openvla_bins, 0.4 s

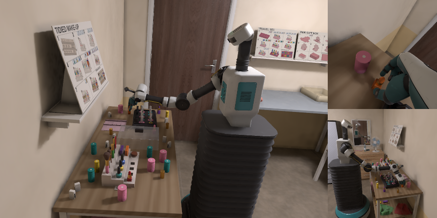R -265 -5 1770, -32 90 30, -29 -39 87, 18, tips 15 24 125, 15 70 126, 7 44 74, -10 40 66, -22 39 60. Base. Camera 751, 8 -92 -39

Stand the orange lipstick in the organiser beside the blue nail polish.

127 136 132 128 128 128 47 128 128 128 128 128 128 128 128 128 128 128 128 128 128 128 128 128 128
